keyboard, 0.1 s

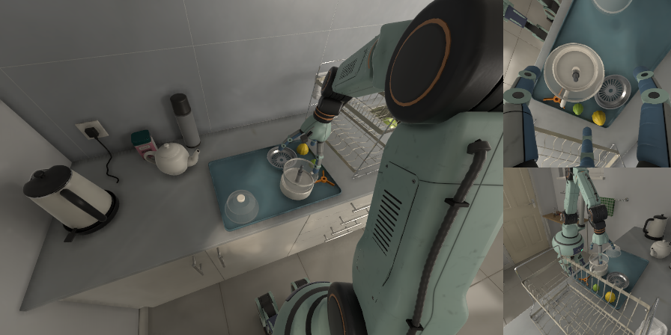R 187 487 467, -17 98 -3, -35 -3 94, 142, tips 0 -82 146, 71 41 147, -71 41 147. Base. Camera 675, 0 77 63, 100 0 0

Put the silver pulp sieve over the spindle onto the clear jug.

> a3 r5 w8 i5 l1
